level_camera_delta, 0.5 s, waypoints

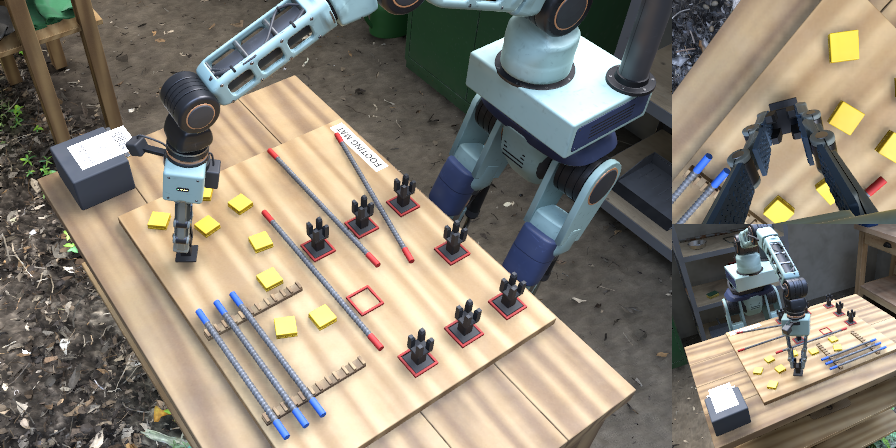R -254 956 860, -18 98 -1, -2 0 100, 27. Base. Camera 1893, 0 73 68, 100 0 0

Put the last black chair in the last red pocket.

R685482446500457500473
